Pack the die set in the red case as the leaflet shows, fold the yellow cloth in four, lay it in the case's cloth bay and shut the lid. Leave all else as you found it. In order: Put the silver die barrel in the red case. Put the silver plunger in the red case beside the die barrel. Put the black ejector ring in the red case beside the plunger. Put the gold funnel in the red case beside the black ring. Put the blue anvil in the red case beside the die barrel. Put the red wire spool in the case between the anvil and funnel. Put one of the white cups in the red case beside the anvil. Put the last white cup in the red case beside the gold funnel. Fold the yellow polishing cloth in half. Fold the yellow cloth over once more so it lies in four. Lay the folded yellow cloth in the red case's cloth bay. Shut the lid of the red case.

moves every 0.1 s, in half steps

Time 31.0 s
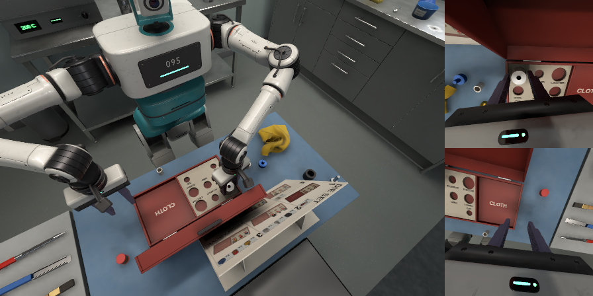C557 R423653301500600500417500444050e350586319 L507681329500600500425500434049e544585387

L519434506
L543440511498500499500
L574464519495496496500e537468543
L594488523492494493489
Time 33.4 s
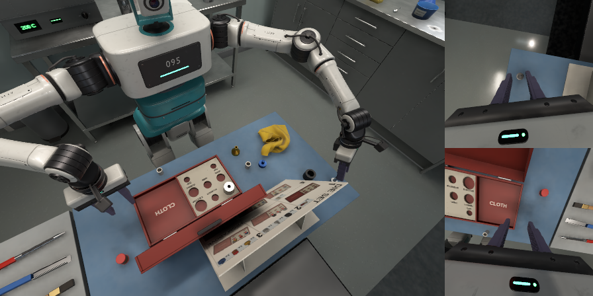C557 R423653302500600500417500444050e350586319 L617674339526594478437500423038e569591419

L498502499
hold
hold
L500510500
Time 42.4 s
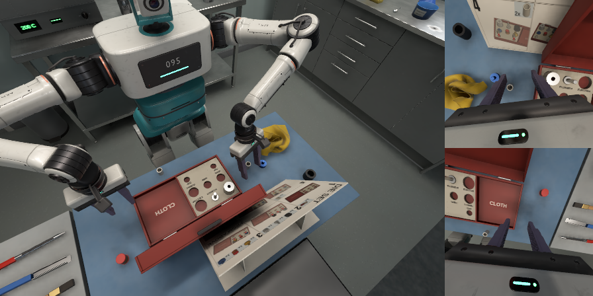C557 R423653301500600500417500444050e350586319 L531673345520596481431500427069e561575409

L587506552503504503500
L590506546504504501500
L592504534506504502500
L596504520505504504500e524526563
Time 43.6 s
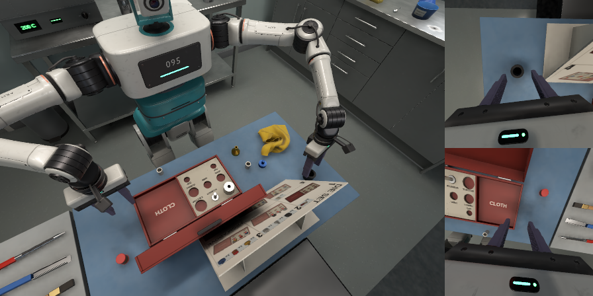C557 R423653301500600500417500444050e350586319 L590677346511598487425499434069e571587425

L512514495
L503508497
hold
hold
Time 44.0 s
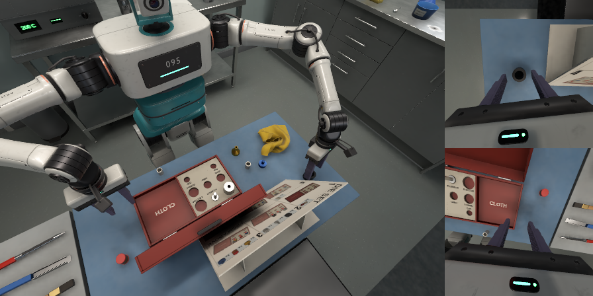C557 R423653302500600500417500444050e350586319 L592679345512598487424500435069e570588423

hold
L500512500
L500524497
L498530496
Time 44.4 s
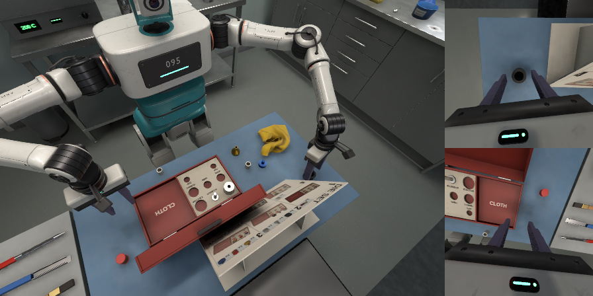C557 R423653302500600500417500444050e350586319 L592682345512598487424500435069e570590423

L498528496
L498518499
hold
hold
L500500500500500500460
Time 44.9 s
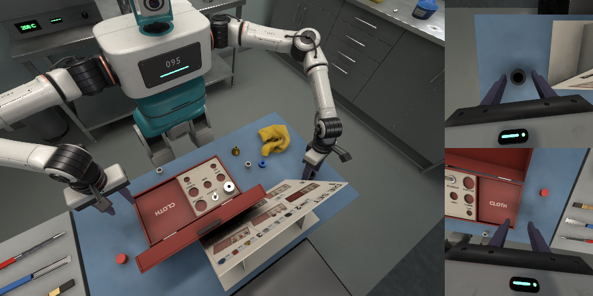C557 R423653302500600500417500444050e350586319 L591686345512598487424500435069e570592422

L501500498500500500460
L500500500500500500460
hold
L500498500500500500460
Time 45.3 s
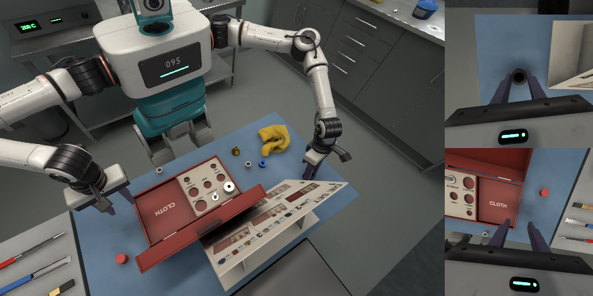C557 R423653302500600500417500444050e350586319 L591686345512598487424500435042e570592422

L501498498500500500490
L501500498500500500490
L500500500500500500490
hold
hold
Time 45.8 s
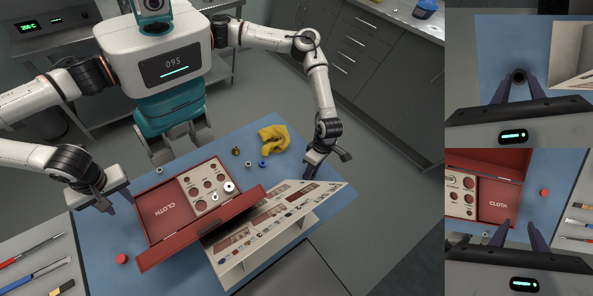C557 R423653302500600500417500444050e350586319 L591686344512598487424500435042e570592422

L500496500
L497482503
L489466504
L464462511e504470520
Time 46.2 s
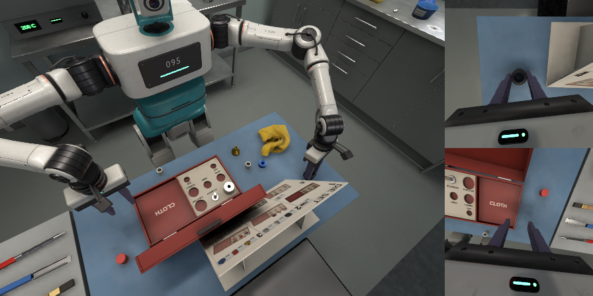C557 R423653302500600500417500444050e350586319 L590682345512598487424500435042e570590423

L438466520500502500500e505462528
L417476529500504500500
L406486532502504501500
L400490527502504501500
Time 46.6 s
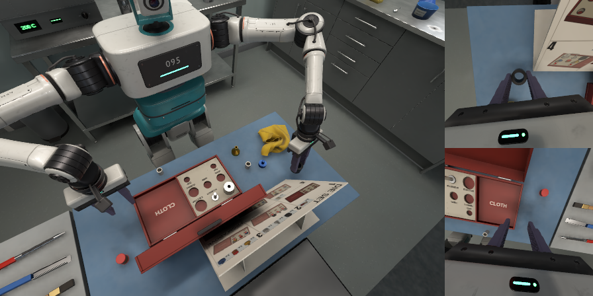C557 R423653302500600500417500444050e350586319 L573676350512598486423500437042e571583429

L399490521502504501500
L397490512500504503500
L396488498500504503500e488482468
L398488483502506501500e481480449
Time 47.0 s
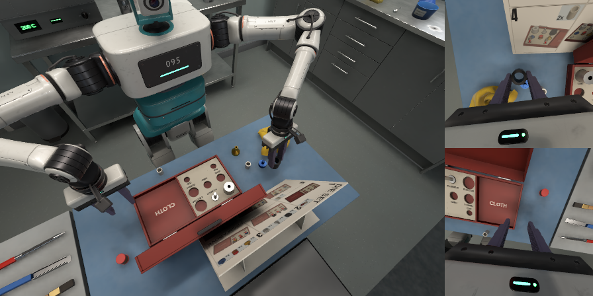C557 R423653302500600500417500444050e350586319 L554674353511598486421500438042e570579427

L401486470502506501500e473484434
L406484459502504501500
L410484451499504502500
L412486445499506502500
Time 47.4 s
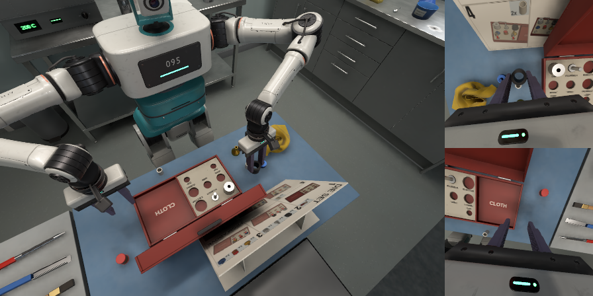C557 R423653302500600500417500444050e350586319 L530671345511598486419500442042e563576411

L414486444
L414486444500504500500e444494427
L414486444500504500500e438494431
L412484443497506500500
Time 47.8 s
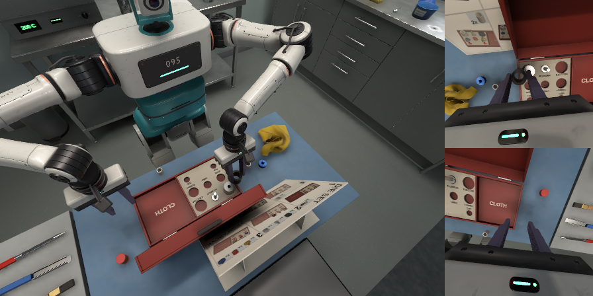C557 R423653301500600500417500444050e350586319 L511667332510599486417501444042e550575395

L414486444
L414484444499504502500
L415486445499504502500
L424494450500504500500
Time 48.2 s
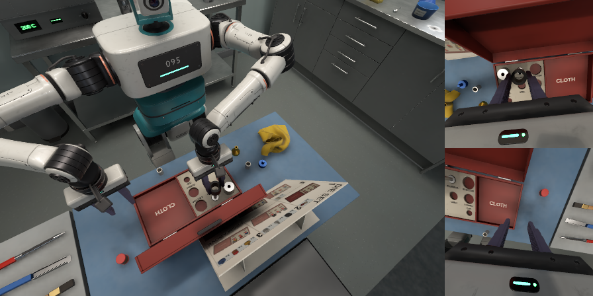C557 R423653302500600500417500444050e350586319 L491664320509599486415500447042e534577382

L436502458499504502500
L454518471497504500500
L472534481
L488544490
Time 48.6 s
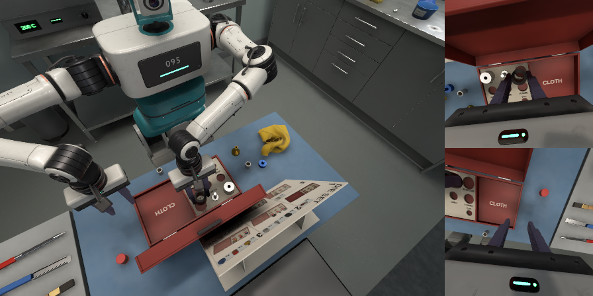C557 R423653302500600500417500444050e350586319 L480668313509598485414500449042e523582376

L495548496
L498544499
L500536500
L500522500
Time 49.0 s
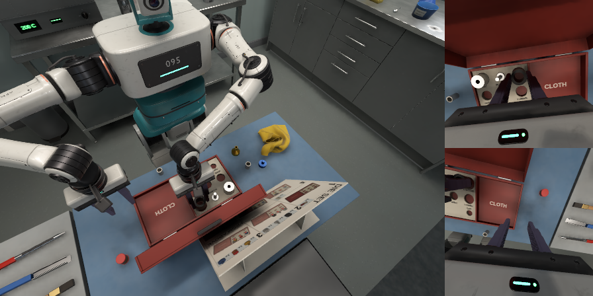C557 R423653302500600500417500444050e350586319 L480678312509598485414500449042e522587375

L500510500
hold
hold
hold
L502500501
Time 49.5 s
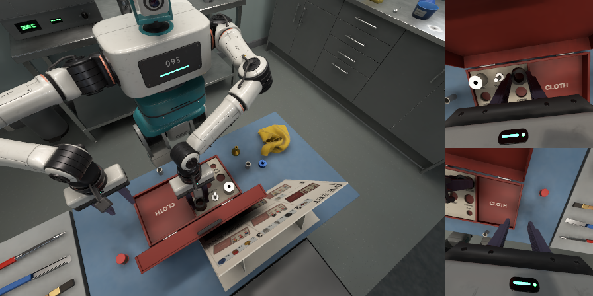C557 R423653302500600500417500444050e350586319 L480679312509598485414500449042e522588375

L503502503
L502504501
L500508500
L500510500
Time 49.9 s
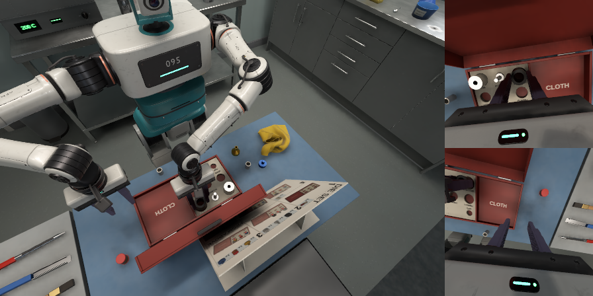C557 R423653302500600500417500444050e350586319 L480680313509598485414500449042e522589375

L500510500
L500510500
L500510500
L499512502
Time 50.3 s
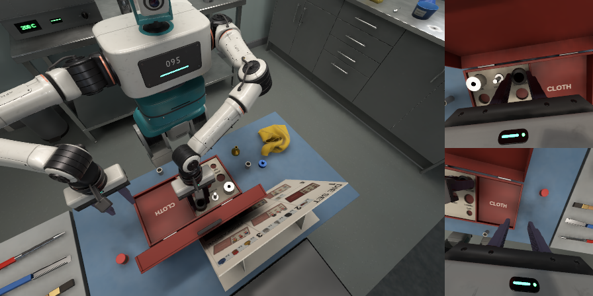C557 R423653302500600500417500444050e350586319 L480683313509598485414500449042e522590375

L499510502
L499508502
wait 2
L500500500500500500500
hold
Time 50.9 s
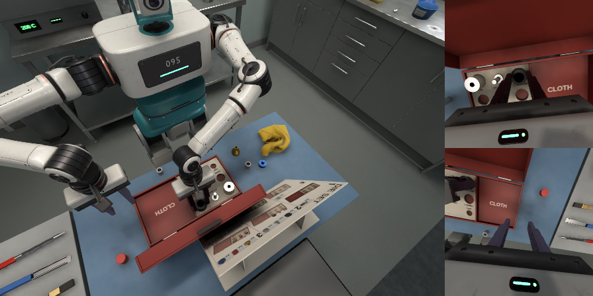C557 R423653302500600500417500444050e350586319 L480684313509598484414500449042e522591375

hold
hold
L500500500500500500511
hold
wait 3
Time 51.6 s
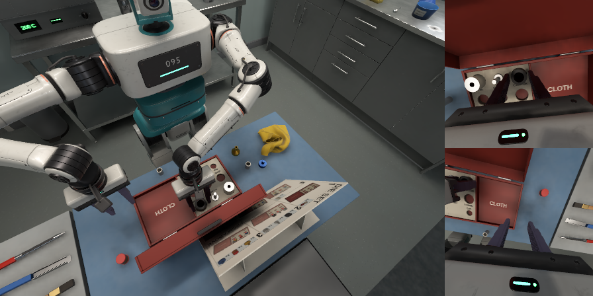C557 R423653302500600500417500444050e350586319 L480684313509598484414500449053e522591375

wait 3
R505500504 L500494500
R516498512500502500500 L502476501
R533500526502506501490 L505456507
R554508544504510501500 L517440517502500501500
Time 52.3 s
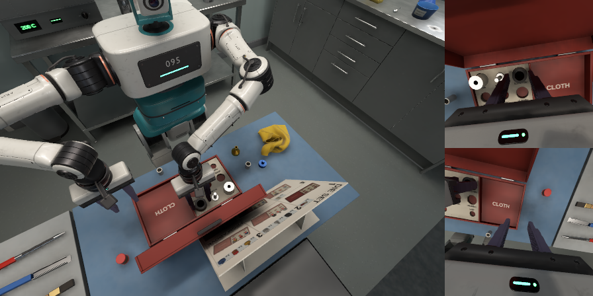C557 R427653304500600500416500446050e353585317 L481679313509598484414500449053e523587375

R572514557504514501500 L532440533
R580518564504514501500e578480462 L553456551504498501500
R580520567504514501500e585480465 L566474568506498502497
R581518565506514500500e587488470 L571482574506498502500
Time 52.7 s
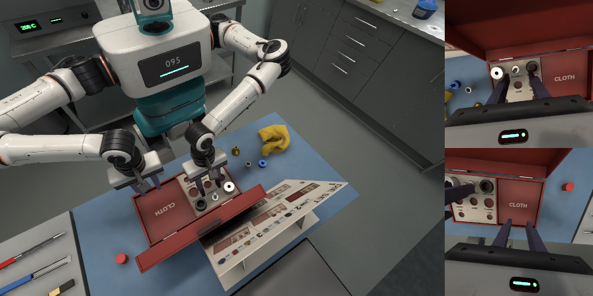C557 R443656318498600503411500455040e370581309 L491668324508599486414499448053e537579383

R581518565504514498500e595490476 L575484575506498502500
R580518564504514498500e599492483 L575484575506498502500
R580518564506514500500e600498489 L574486577506498502500
R581518565506514500500e600502494 L574486577506498502500
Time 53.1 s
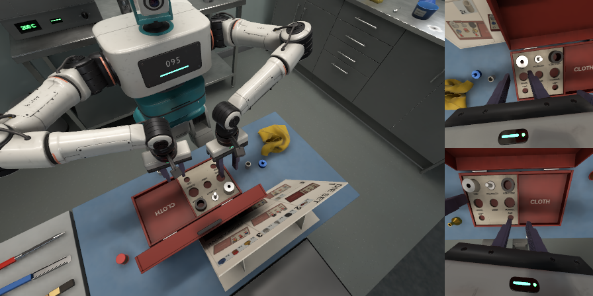C557 R461660332498600507406501465040e392579305 L507665340506599489415499447050e554575399

R580520564506514500500e599506501 L575484575509498502500
R580518564504514498500 L575484575
R580518564504514498500 L575486575506498502500
R581518565504514501500 L574486577506498502500
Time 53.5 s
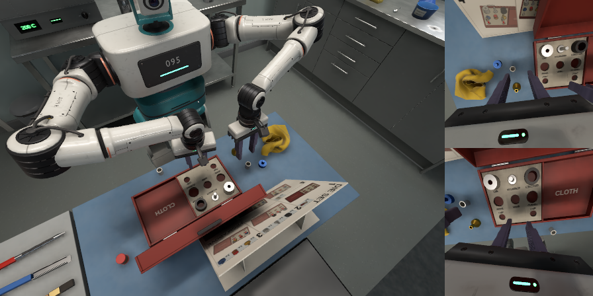C557 R479665346498599510403501476040e415581306 L524661357504600492416499446050e566573419

R581518565504514501500 L573484574506498502500
R580520564504516498500 L573484574506498502500e524502603
R580518564504516498500e582514539 L574484577
R580518564506514500500e580512545 L572484576506500502500
